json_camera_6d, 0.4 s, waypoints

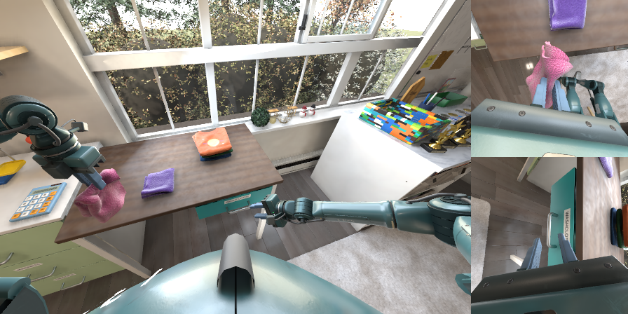R 83 223 649, -65 26 71, -43 -90 -6, 34. L -383 75 432, 0 73 68, 100 3 -3, 13. Base. Head 0 43. Camera 1378, 0 -73 -68
{"right": {"position": [0.083, 0.223, 0.649], "rotation": [-0.624, 0.345, -0.701, -0.430, -0.901, -0.061], "gripper": 0.034}, "left": {"position": [-0.383, 0.075, 0.432], "rotation": [0.047, -0.679, 0.732, 0.999, 0.034, -0.033], "gripper": 0.013}, "base": [0.000, 0.000, 0.000], "head": [0.001, 0.753]}

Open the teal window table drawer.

{"right": {"position": [0.062, 0.244, 0.710], "rotation": [-0.607, 0.227, -0.762, -0.154, -0.974, -0.167], "gripper": 0.030}, "left": {"position": [-0.383, 0.076, 0.432], "rotation": [0.051, -0.679, 0.732, 0.999, 0.036, -0.037], "gripper": 0.007}, "base": [0.000, 0.000, 0.000], "head": [0.001, 0.753]}
